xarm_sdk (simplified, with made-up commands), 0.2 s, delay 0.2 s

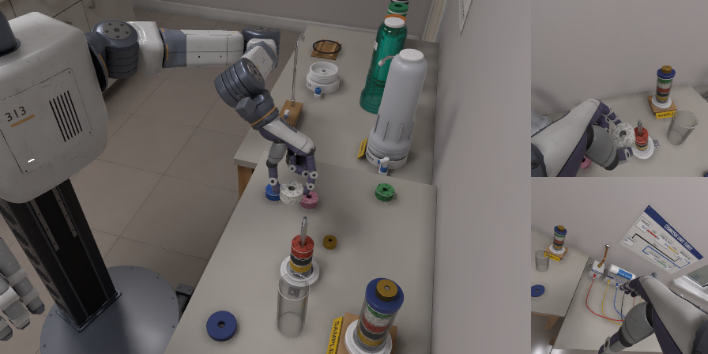R 472 -257 416, 0 0 -100, 100 0 0, 96, tips 15 -12 123, 21 106 124, 4 106 125, -13 107 122, -28 104 102. L 540 217 208, 22 -34 -91, -84 -54 0, 26, tips 15 -18 124, 15 -73 126, 7 -45 63, -11 -42 56, -22 -42 51. Base. Camera 843 -304 800, -42 60 -68, 81 58 1
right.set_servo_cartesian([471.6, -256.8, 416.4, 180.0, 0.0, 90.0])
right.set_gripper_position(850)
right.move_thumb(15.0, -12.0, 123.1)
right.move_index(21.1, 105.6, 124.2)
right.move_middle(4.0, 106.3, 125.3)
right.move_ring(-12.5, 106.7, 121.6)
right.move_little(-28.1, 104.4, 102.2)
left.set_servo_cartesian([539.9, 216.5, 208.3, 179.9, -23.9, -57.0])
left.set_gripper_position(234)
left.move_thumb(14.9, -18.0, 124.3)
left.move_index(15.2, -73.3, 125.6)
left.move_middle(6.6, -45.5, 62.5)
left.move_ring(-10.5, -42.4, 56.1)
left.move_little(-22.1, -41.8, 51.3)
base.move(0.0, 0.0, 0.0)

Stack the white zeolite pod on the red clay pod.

right.set_servo_cartesian([472.0, -256.9, 416.3, 180.0, 0.0, 90.0])
left.set_servo_cartesian([586.0, 193.7, 210.2, 179.9, -23.9, -57.0])
left.set_gripper_position(101)
left.move_thumb(16.0, -33.2, 121.5)
left.move_index(17.0, -57.3, 122.4)
left.move_middle(6.6, -45.6, 62.6)
left.move_ring(-10.8, -42.6, 55.8)
left.move_little(-21.6, -41.4, 51.5)
